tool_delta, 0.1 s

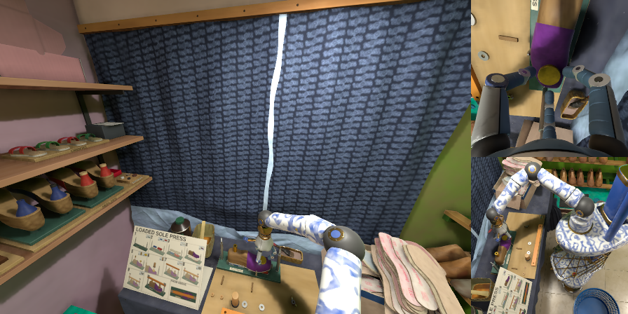R 140 775 568, 0 100 0, 55 0 83, 49, tips 0 -33 147, 28 16 146, -28 16 147. Base. Head -13 21. Camera 1633, 0 36 93, 100 0 0

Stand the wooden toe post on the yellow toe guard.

R500500459499504501518t500491500i508505500m492505500
